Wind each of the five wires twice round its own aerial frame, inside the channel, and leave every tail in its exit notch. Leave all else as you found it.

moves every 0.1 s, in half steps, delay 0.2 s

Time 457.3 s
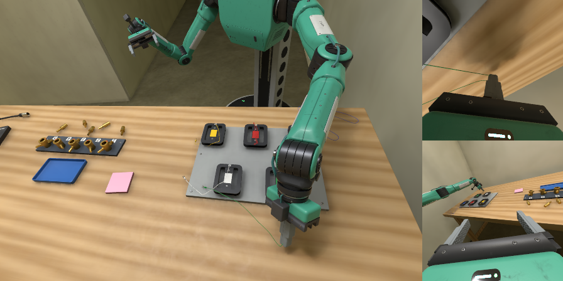C547 R408599492534515407406514468110e431658591 L525639286489587451556465425000e574589395

L551498519519470507500
L549498523518468505500
L546500525518470505500
L537500523517476503500
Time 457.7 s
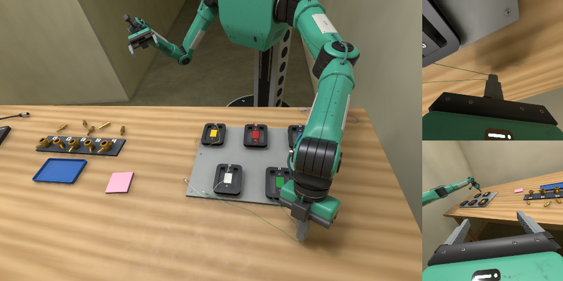C547 R408599492534516407406514468110e431658591 L535639290493592462574479436000e577587395

R501498502 L531500521513480501500
L521498513507488500500
hold
hold
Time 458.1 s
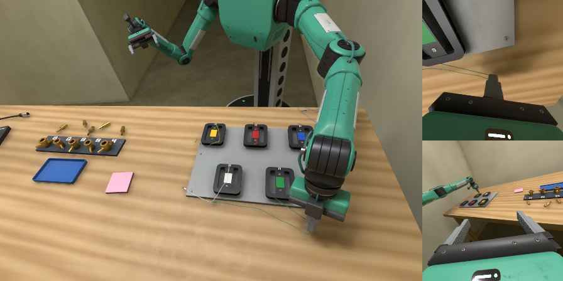C547 R408599492534516407406514468110e431658591 L541640294496596472585488448000e581587395

hold
L506498501
hold
hold
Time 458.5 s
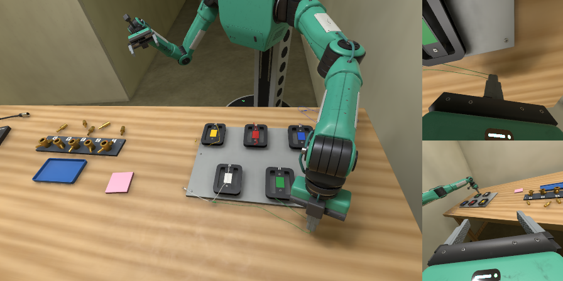C547 R408599492534516407406514468110e431658591 L541640294496596473585489448000e581586395

hold
hold
hold
hold
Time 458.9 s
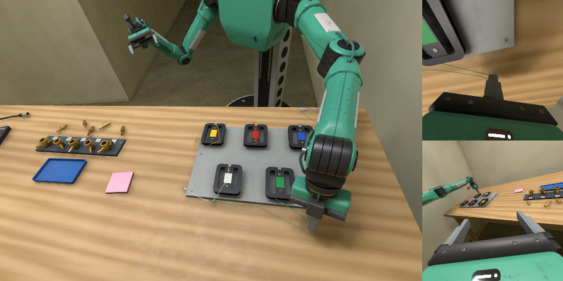C547 R408599492534516407406514468110e431658591 L541640294496596473585489449000e581586395

hold
hold
hold
hold
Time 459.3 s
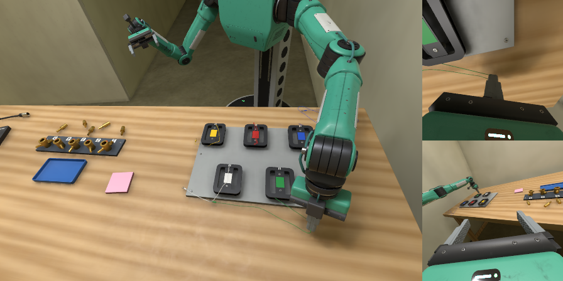C547 R408599492534516407406514468110e431658591 L541640294496596472585489449000e581586395

L519500514507486500500
L531500525514472500500
L534498530517468501500
L531500532517468501500
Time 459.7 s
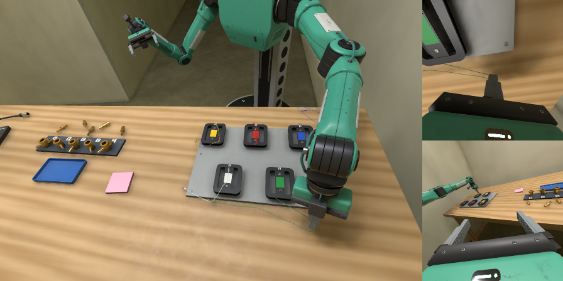C547 R408599492534516407406514468110e431658591 L543640296498597476589491454000e581586395

L528502534518466498500
L526502535518468495500
L523500538517468496500
L520500537515466497500
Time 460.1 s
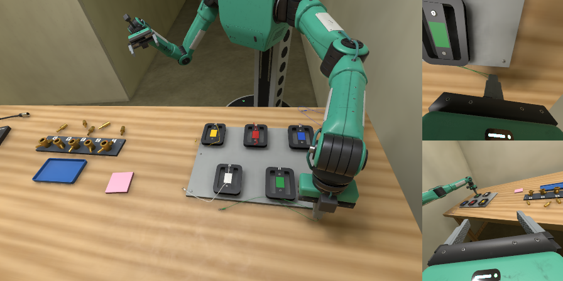C547 R408599492534516407406514468110e431658591 L547640303502599489597496476000e583586395

L518500534509464496500
L514500532504464495500
L513500530502464496500
L509500528499464496500
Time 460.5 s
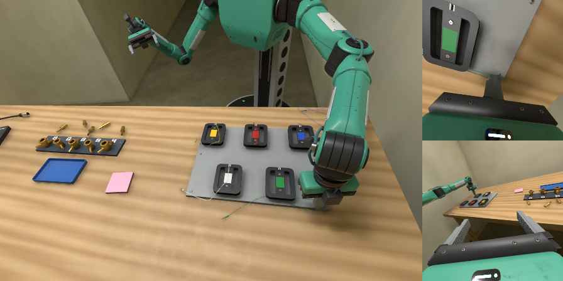C547 R408599492534516407406514468110e431658591 L550640310505600499600495502000e586586395

L508500526502464492500
L506500527503464491500
L503500527502464489500
L502500528504464488500
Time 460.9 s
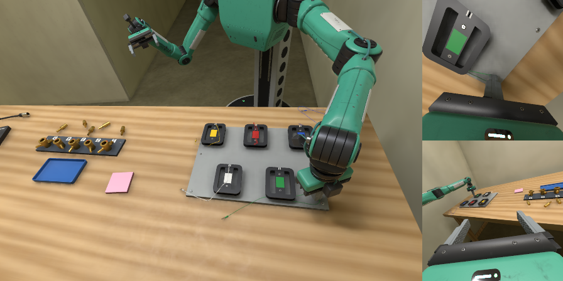C547 R408599492534516407406514468110e431658591 L551641315508600501596492528000e592587395

L498500526505464489500
L497500524506466491500
L496500519504472492500
L496500515503478493500
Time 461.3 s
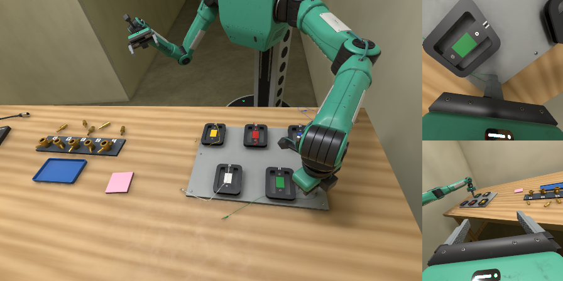C547 R408599492534516407406514468110e431658591 L550641320515599508583484553000e591588395

L498498511502488496500
L501496504502496499500
L502496503
hold
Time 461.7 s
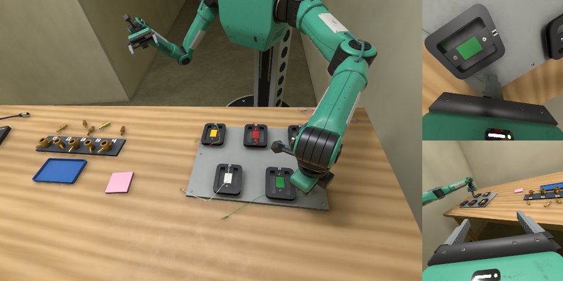C547 R408599492534516407406514468110e431658591 L549641323517598512575480563000e589588395

L502498503500500500510
hold
hold
hold
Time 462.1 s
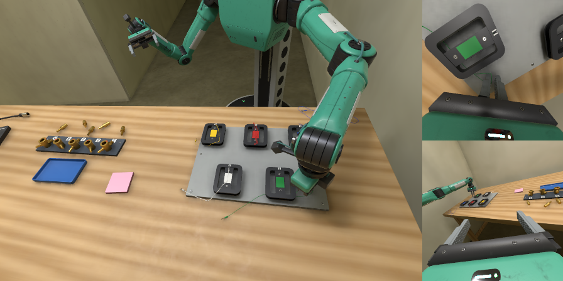C547 R408599492534516407406514468110e431658591 L549641323517598512575479563010e589588395

L501498504
L508498509
L517498515
L521498517
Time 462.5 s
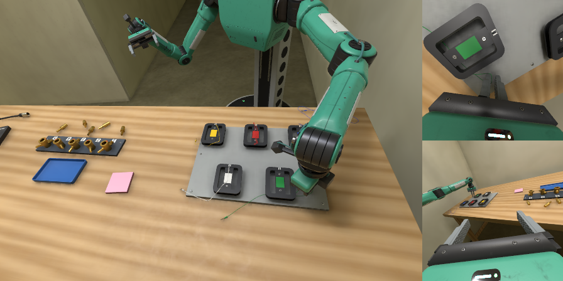C547 R408599492534516407406514468110e431658591 L549642323517598512575479563010e589588395

L519496518
L519496518498500501500
L519498518
L519498518
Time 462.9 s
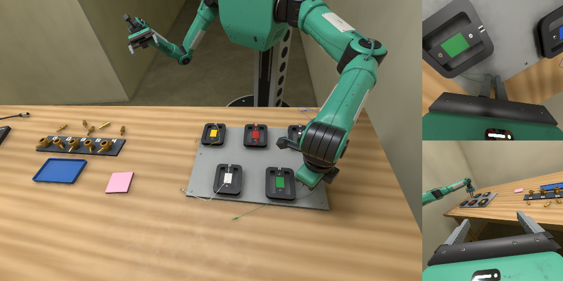C547 R408599492534516407406514468110e431658591 L553641326516598512575480563010e596588396

L519498518501500502500
L521496517
L518496517
L512498511
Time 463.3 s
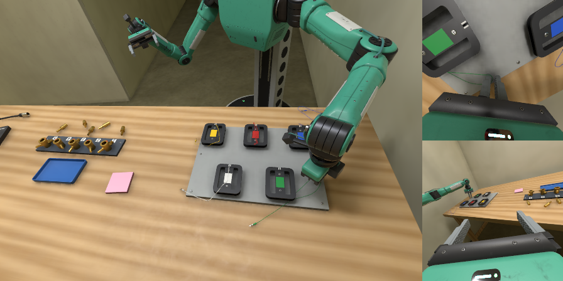C547 R408599492534516407406514468110e431658591 L558642330516598511575481563010e604589398

hold
hold
hold
hold
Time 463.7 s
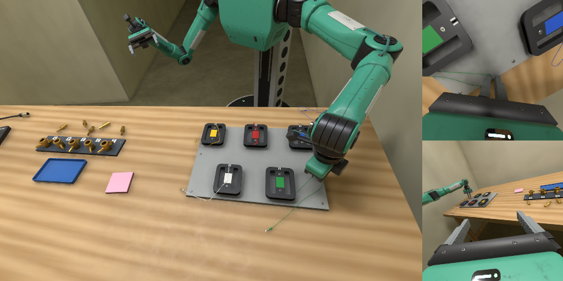C547 R408599492534516407406514468110e431658591 L560642331515598512575481563010e608589399

hold
L509496511
L519496518
L526498521
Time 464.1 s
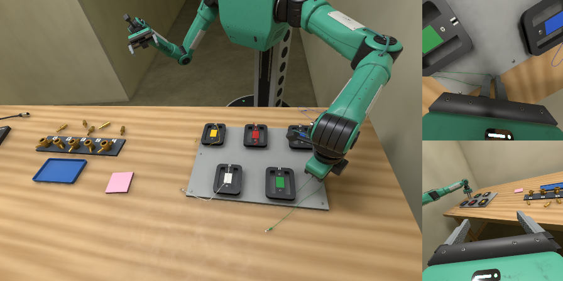C547 R408599492534516407406514468110e431658591 L560642331515598512575481563010e608589399

L526498521
L523498521
L523498521
L523498521
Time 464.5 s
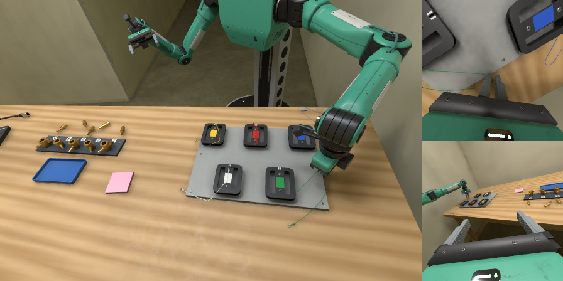C547 R408599492534516407406514468110e431658591 L565642335516598511575481563010e615588401

L523498521
L523498521
L522496519
L513496513
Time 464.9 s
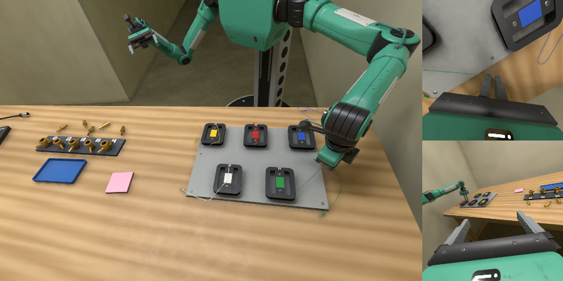C547 R408599492534516407406514468110e431658591 L570642339515598511575481563010e621588403

L504498507
hold
L499496503500500500490
hold
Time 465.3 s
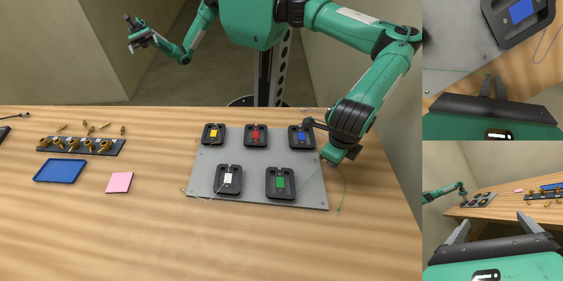C547 R408599492534516407406514468110e431658591 L573642341515598512575481563010e625587405

hold
L501498502
hold
hold
hold
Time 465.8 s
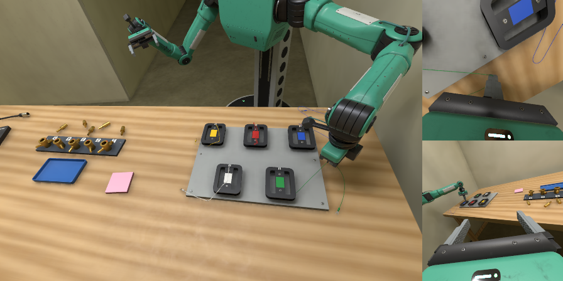C547 R408599492534516407406514468110e431658591 L573642341515598512575481563000e625587405

hold
L486462493493524512500
L470428484489552524500
L464416478486574526500
L461424478487588523500
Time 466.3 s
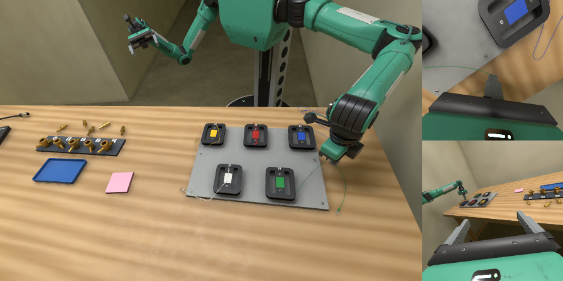C547 R408599492534516407406514468110e431658591 L570637340511599507583487554000e626587405

L464436478488596518500
L469450482486598512500e492488496
L477462491486600507500e496488498
L484470498485600503500
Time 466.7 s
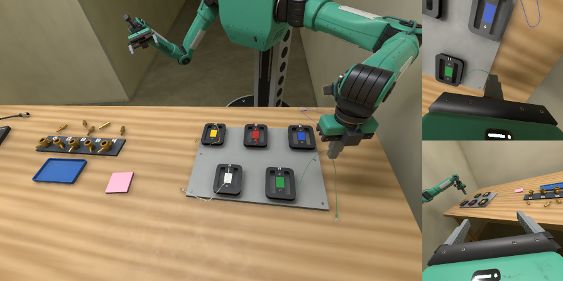C547 R408599492534516407406514468110e431658591 L563622334495600496599504489000e626584405

L490478499484600501500
L491484501484600498500
L492488503484600494500
L494490502486600493500
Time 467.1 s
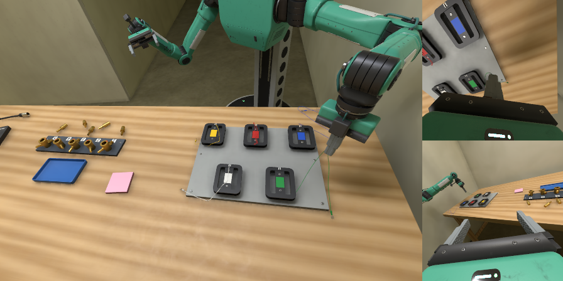C547 R408599492534516407406514468110e431658591 L559616333488599491563501423000e626582405

L497492502487600492500
L498496504486600490500
L500502507491600487500
Re499500498 L503510512495596482500e486496493
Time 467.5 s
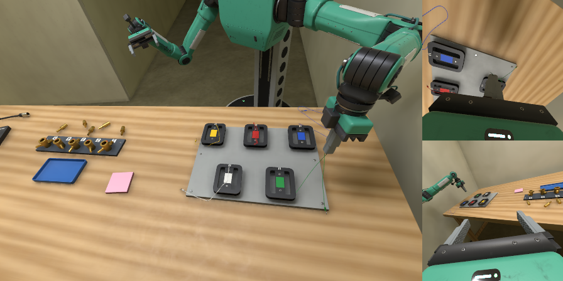C547 R408599492534516407406514468110e431658591 L558615333487599490491489401000e626582405

L504524521501586480500e488496493
L507534532507568481500
L508552540507532486500
L508564545504498492500
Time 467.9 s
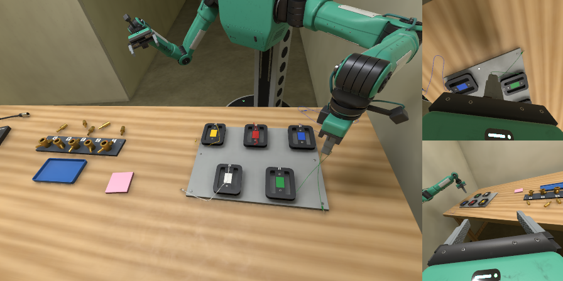C547 R408599492534516407406514468110e431658591 L559619336495600496430493429000e625582405

L509556539502480496500
L507538529502476499500
L504518517503484501500
L500504507
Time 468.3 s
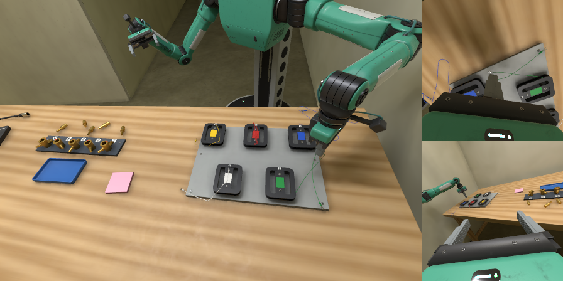C547 R408599492534516407406514468110e431658591 L560632344500600499430499429000e628584406

hold
hold
hold
L503510505
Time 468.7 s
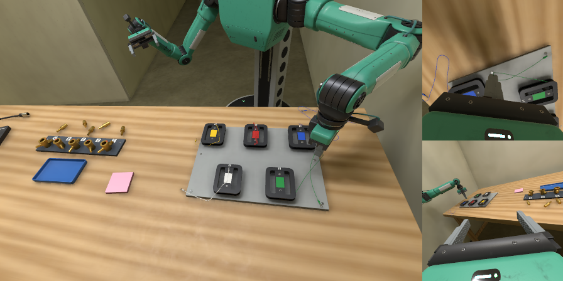C547 R408599492534516407406514468110e431658591 L560633345500600500433500425000e629585407

L506522508
L508526509
L508522509
L504512507
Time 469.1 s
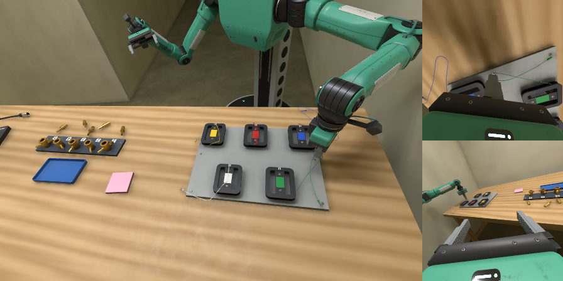C547 R408599492534516407406514468110e431658591 L561637346500600500433500425000e630585408

hold
L499498503
hold
hold
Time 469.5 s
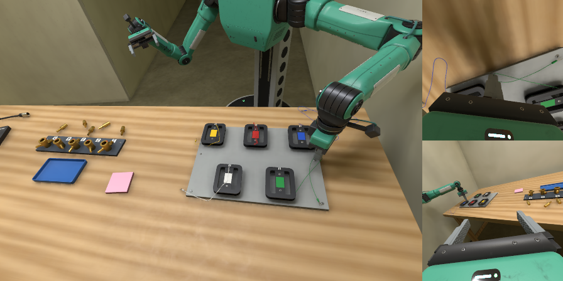C547 R408599492534516407406514468110e431658591 L562640347500600500433500425000e631585408

L503496505
L507496507
L508498509
L507498510
L507496510
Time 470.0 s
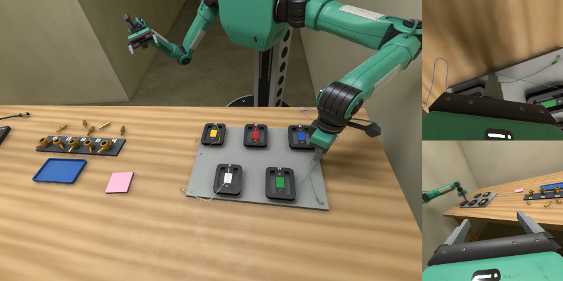C547 R408599492534516407406514468110e431658591 L563640347500600500433500425000e632585409

L508496512
L508498512
L508498509
L507498510
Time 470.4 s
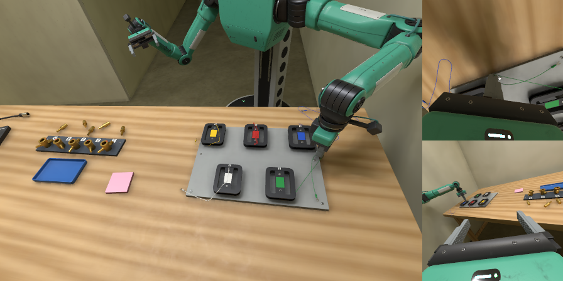C547 R408599492534516407406514468110e431658591 L564640349500600500433500425000e634585410

L508498512
L511498512
L499496503500500500500
L500498500
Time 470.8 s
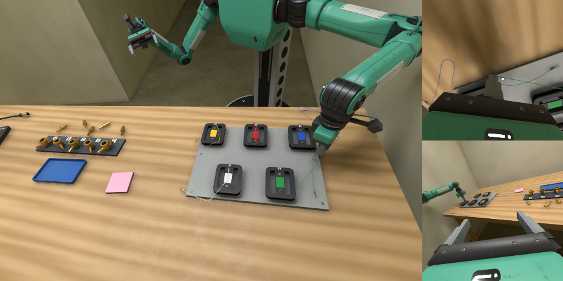C547 R408599492534516407406514468110e431658591 L565640351500600499433499426000e636584411

L501498502
hold
L502498503
hold
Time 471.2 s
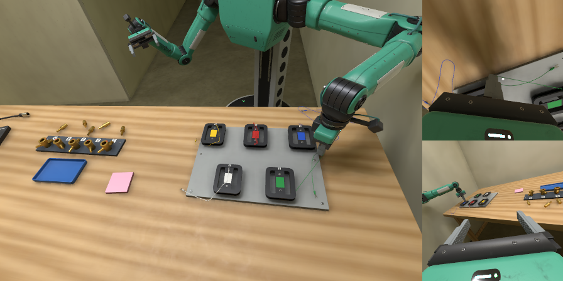C547 R408599492534516407406514468110e431658591 L565640350499600499433499426000e636584411

L499496503499498498500
L491496501501480497500
L483494499502460499500
L471494500500452500500
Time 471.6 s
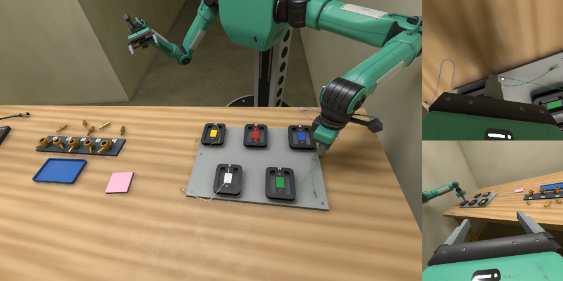C547 R408599492534516407406514468110e431658591 L565640350500600499435500424000e636584411

L463494503500452500500
L457494507500456500500
L450496512500466500500
L445496515498478501500
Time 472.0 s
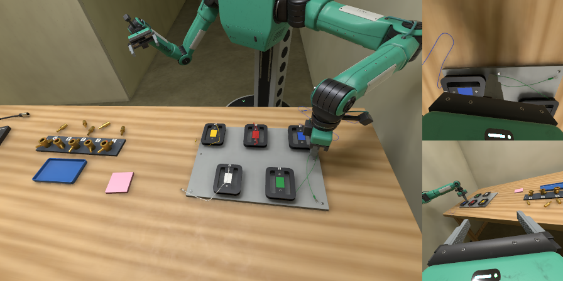C547 R408599492534516407406514468110e431658591 L558639350501600500466501406000e631586408

L445494515498488501500
L456494513
L468496509
L484496506500500500500
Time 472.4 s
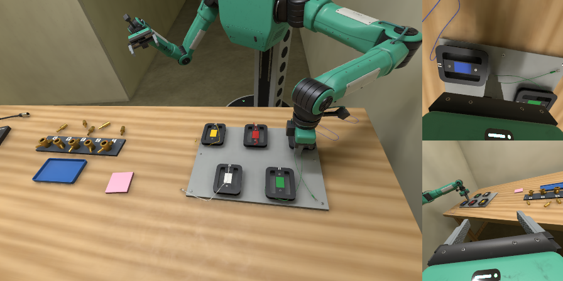C547 R408599492534516407406514468110e431658591 L547639353500600500480500402000e624587405

hold
hold
L499498503
hold
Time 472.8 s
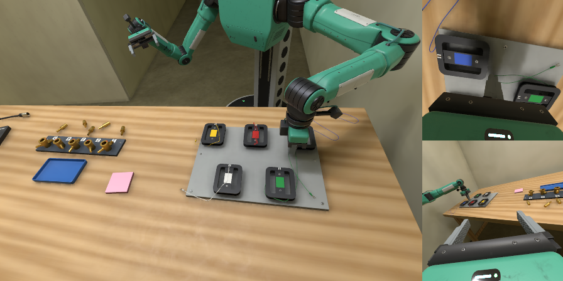C547 R408599492534516407406514468110e431658591 L544638353500600500480500402000e621588403

hold
hold
L501498502
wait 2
L501486504
L499476506
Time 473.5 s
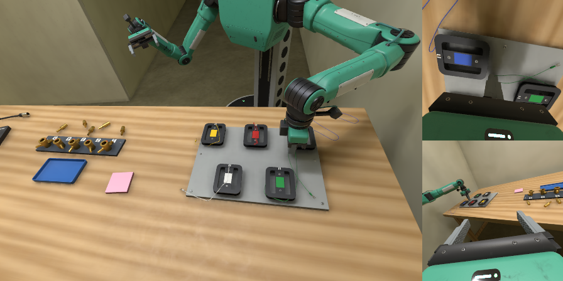C547 R408599492534516407406514468110e431658591 L543639353500600500480500402000e621588403

L499482506
hold
hold
hold
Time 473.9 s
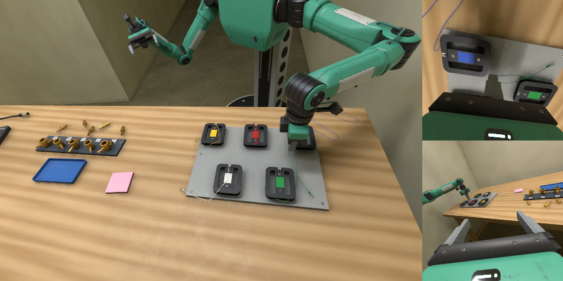C547 R408599492534516407406514468110e431658591 L543636354500600500480500402000e621587403

L477498508
L455498516500504500500
L445502515499510498500
L447508511499514498500
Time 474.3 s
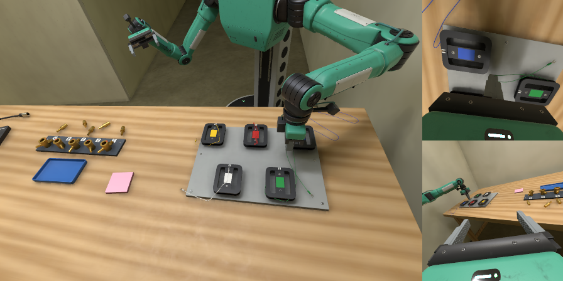C547 R408599492534516407406514468110e431658591 L540636355500600500480500402000e620588403

L448510506500518500500e454502485
L448510501500524500500
L448508494500526500500
L449508488500526500500
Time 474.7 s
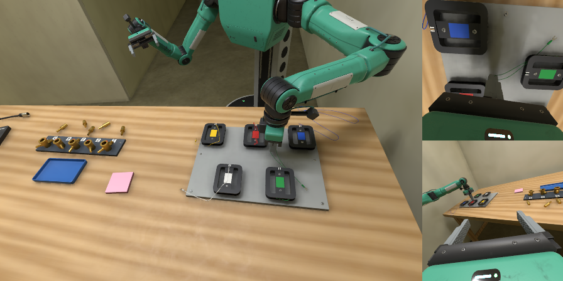C547 R408599492534516407406514468110e431658591 L528638356501600500468500405000e611589399

L451504480499528503500
L457500476498526501500
L469498475500518500500
L479498480500512500500
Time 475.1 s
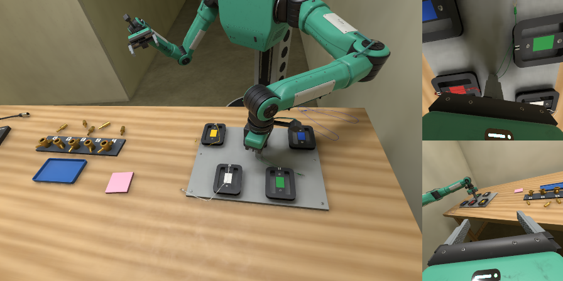C547 R408599492534516407406514468110e431658591 L517640352501600500449501414000e599590397

L491496489498506501500
hold
hold
L501498502
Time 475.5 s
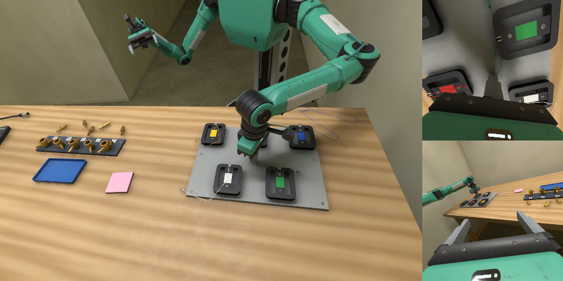C547 R408599492534516407406514468110e431658591 L513640348501600500442501418000e592590396

hold
hold
hold
L503498501
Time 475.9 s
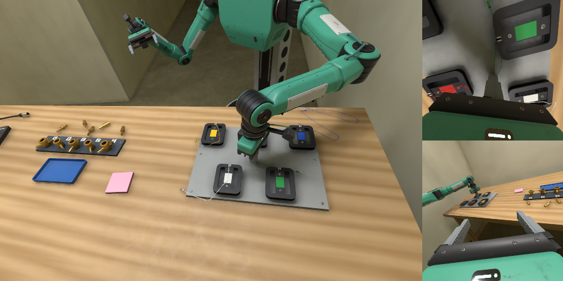C547 R408599492534516407406514468110e431658591 L513640348501600500442500418000e592590396

hold
hold
hold
hold
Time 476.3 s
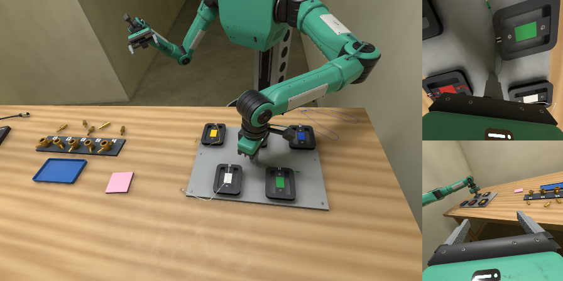C547 R408599492534516407406514468110e431658591 L513640348501600500442500418000e593590396

hold
hold
hold
hold
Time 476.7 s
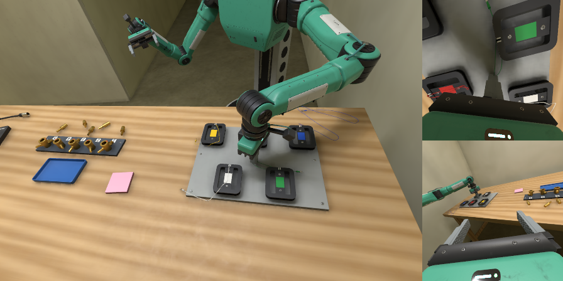C547 R408599492534516407406514468110e431658591 L513640348501600500442500418000e593590396

hold
hold
hold
hold
